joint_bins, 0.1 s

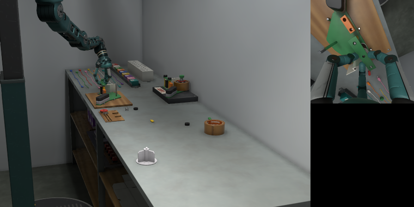R joints -57 54 32 -34 -106 -67, 404 398 893, -6 -1 -100, -48 88 2, 24, tips 0 -19 150, 21 12 153, -15 8 150. Torso joints 720. Base. Camera -117 -2298 1526, 29 92 -27, 95 -30 0

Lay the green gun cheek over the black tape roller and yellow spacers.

128 129 124 128 130 129 15 128 128 128 128 128 128 128 128 128 128 128 128 128
